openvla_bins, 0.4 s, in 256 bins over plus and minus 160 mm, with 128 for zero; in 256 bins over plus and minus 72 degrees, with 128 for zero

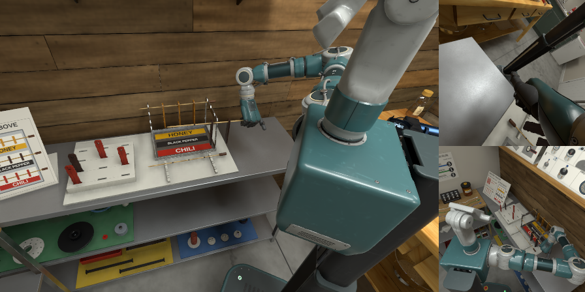R 121 -78 1011, -22 62 75, 47 74 -47, 0, tips 54 100 78, 23 47 56, 5 45 53, -12 42 47, -29 43 47. Base. Camera 760, 7 -74 -67

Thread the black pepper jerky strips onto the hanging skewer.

85 151 88 121 135 132 0 128 128 128 128 128 128 128 128 128 128 128 128 128 128 128 128 128 128
